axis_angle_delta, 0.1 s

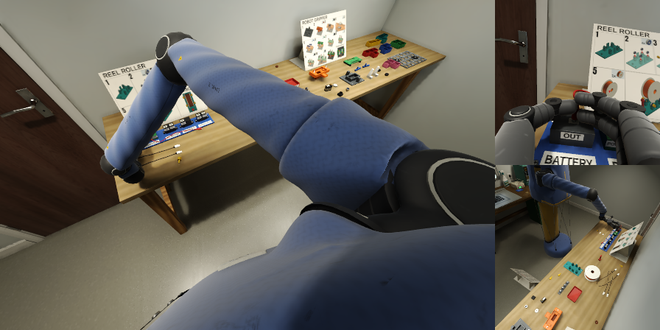R 944 160 920, 100 2 -8, 2 -100 7, 0, tips 0 -12 160, 15 5 159, -15 10 161. Base. Camera 120 -38 1560, 50 -29 -82, -50 -87 0

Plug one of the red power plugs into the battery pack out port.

position: -0.1 0.0 -0.3; rotation: -0.07 0.96 0.28 0.1; thumb: 0.0 1.0 -0.7; index: 0.0 -0.5 -0.3; middle: 0.0 -1.0 -0.5
base: 0.0 0.0 0.0
